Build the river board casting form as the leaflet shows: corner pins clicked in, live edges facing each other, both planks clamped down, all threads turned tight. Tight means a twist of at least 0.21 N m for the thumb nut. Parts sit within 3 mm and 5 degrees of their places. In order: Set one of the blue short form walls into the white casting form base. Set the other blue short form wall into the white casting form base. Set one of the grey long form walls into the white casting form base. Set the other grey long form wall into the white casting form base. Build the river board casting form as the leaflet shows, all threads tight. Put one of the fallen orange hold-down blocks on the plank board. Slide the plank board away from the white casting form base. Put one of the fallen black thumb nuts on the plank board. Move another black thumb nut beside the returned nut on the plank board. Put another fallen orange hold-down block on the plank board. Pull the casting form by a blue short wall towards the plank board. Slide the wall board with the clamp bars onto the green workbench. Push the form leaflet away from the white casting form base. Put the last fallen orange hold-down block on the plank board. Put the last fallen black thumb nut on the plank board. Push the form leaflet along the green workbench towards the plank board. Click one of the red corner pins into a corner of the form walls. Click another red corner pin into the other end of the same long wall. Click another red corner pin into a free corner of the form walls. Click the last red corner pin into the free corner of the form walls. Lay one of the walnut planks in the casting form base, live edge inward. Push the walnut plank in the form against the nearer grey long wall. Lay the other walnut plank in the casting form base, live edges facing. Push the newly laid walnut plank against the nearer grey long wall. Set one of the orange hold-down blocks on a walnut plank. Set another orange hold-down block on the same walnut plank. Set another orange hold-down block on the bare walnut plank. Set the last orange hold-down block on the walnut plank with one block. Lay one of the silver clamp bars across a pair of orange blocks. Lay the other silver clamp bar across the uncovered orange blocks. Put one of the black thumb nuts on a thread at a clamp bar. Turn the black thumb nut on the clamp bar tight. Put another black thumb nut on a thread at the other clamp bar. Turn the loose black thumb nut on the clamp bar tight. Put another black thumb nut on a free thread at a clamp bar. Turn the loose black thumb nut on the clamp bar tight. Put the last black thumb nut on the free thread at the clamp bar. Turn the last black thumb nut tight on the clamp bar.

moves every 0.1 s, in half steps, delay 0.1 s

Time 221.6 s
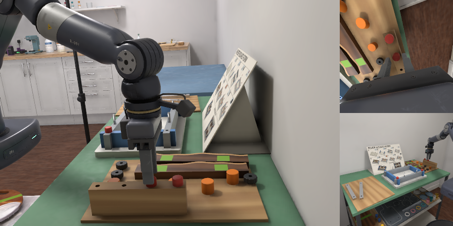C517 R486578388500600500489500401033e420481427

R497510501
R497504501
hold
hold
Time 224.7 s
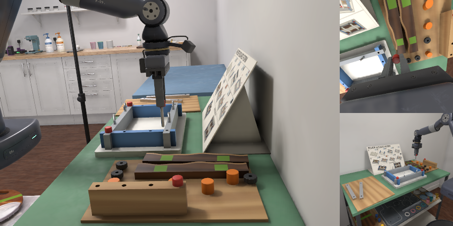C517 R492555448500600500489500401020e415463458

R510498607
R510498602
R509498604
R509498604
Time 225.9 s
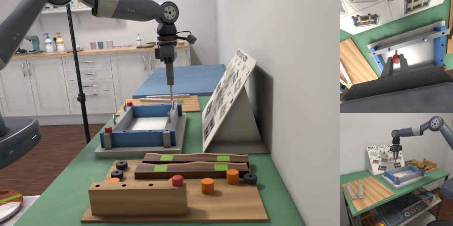C517 R500555517500600499489499401020e422475490

R507514590
R505526577
R504532554
R502530526
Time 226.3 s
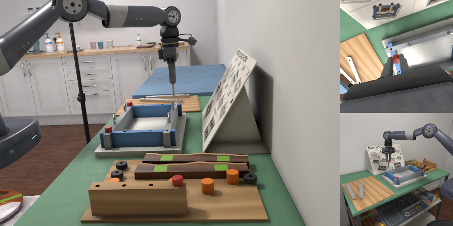C517 R502558536500600499489499401020e427487501

R501520507
R498508499
R498502499
hold
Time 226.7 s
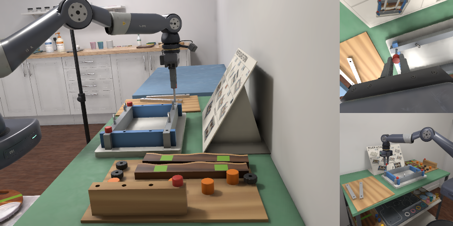C517 R502564541500600500489500401020e428491503

hold
R496496498
hold
R496500498
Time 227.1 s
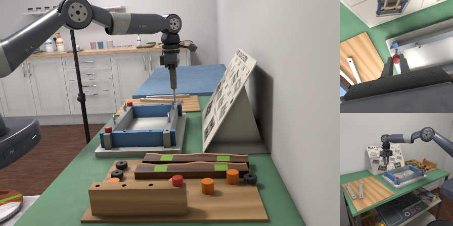C517 R502564541500600500489500401020e428491503

R496504498
R497506496
R499510497
R498514499
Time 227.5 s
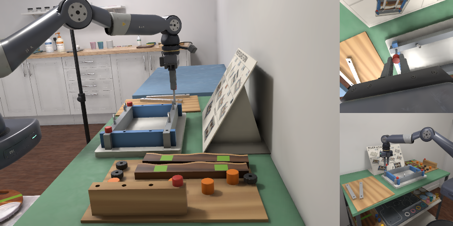C517 R502565541500600500489500401020e428491503

R498520499
R498524499
R498526499
R496526498
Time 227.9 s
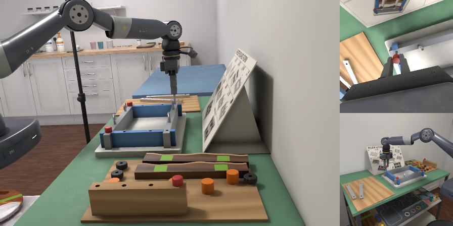C517 R502570541500600500489500401020e428492504

R496528498
R498534499
R498540499
R498544499
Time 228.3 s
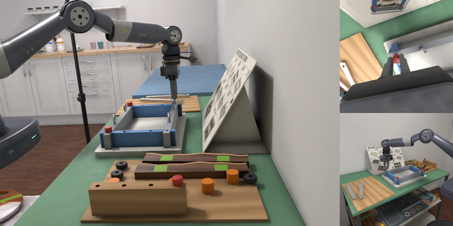C517 R502575541500600500489500401020e429494504

R498534499
R498528499
R498522499
R498522499
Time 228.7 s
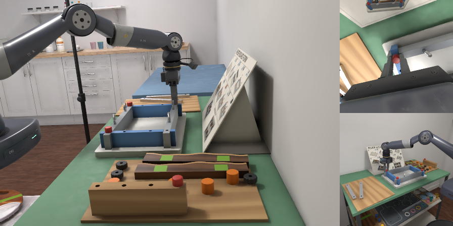C517 R502580541500600500489500401020e430496505

hold
R498522499500500500500
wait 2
R498508499
R498498499
R498496499
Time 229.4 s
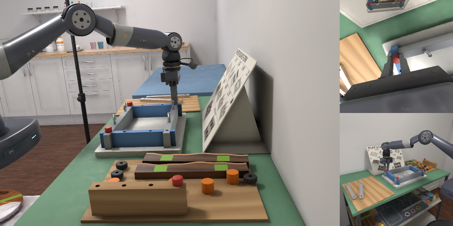C517 R502580541500600500489500401020e430496505

hold
hold
R498494499500498500513
hold
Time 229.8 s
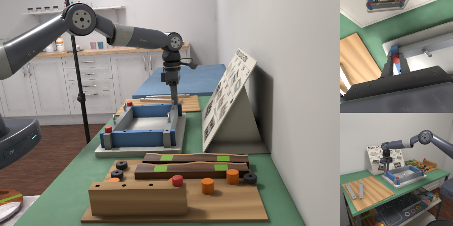C517 R502580541500600499489500401021e430496504

R496496498500500500500
hold
R498492499
R498478499
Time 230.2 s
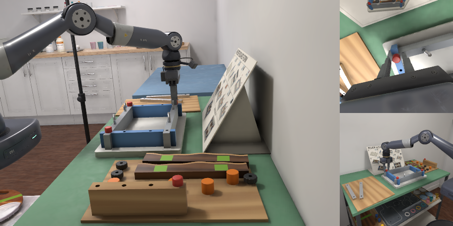C517 R502579541500600499489499401033e430496505

R497464492
R498454478
R497458453
R497468424
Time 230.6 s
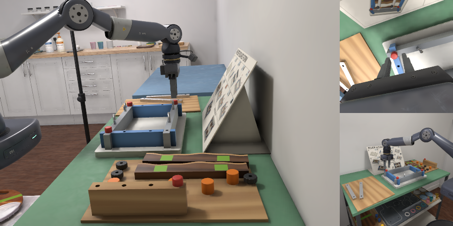C517 R502572538500600499489500401033e429492503

R497480402
R496490394
R496494392
R496494392
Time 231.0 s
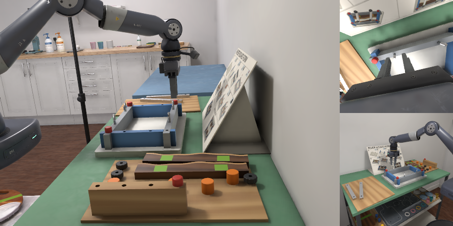C517 R502568517500600500489500401033e427481492

R496494390
R496496390
R496496392
R495496389
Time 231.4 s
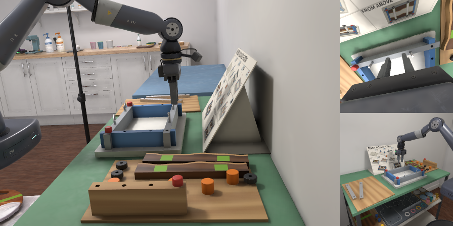C517 R502567493500600500489500401033e425475481

R496494392
R497494393
R496496392
R496496390
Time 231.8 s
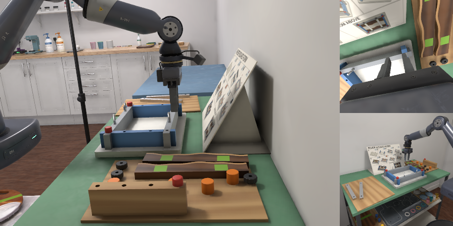C517 R501567470500600500489500401033e424472469

R496496392
R496496392
R496494392
R496494390
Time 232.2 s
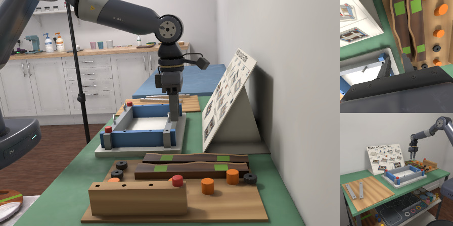C517 R501566446500600500489500401033e424472458

R496496392
R496496392
R496496392
R496496392
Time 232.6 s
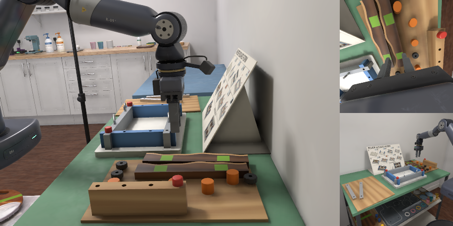C517 R500565425500600500489500401033e424475446

R496496394
R496496392
R497504402
R497514410
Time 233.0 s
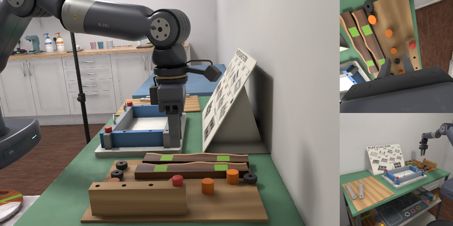C517 R500565398500600500489500401033e425482434

R496522435
R496522464
R498518486
R501508498
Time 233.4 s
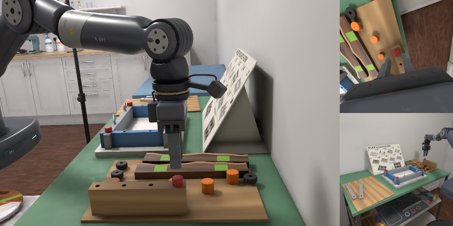C517 R499570386500600500489500401033e427491426

R500504500
hold
R497498501
hold
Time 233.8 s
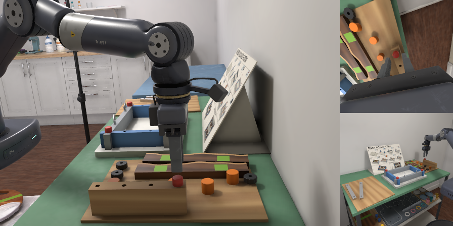C517 R500571386500600500489500401033e427493426

hold
R497508501
R496520503
R496530503
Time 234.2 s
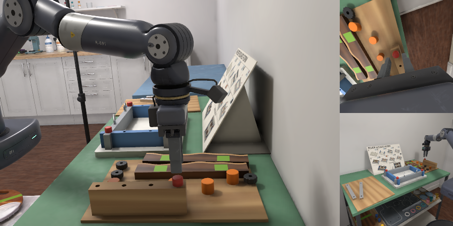C517 R499572386500600500489500401033e427492426

R496532503
R496530503
R497522501
R497512501
